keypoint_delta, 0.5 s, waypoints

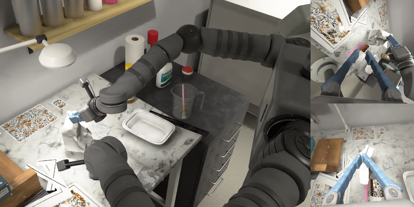R -246 787 817, -62 69 37, 51 0 86, 1. L -145 754 593, -26 78 56, -5 -59 80, 22. Camera 1047, 4 65 76, 100 -6 0

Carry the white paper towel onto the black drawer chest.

R503525494504500509500500501 L485503487487495501519498514
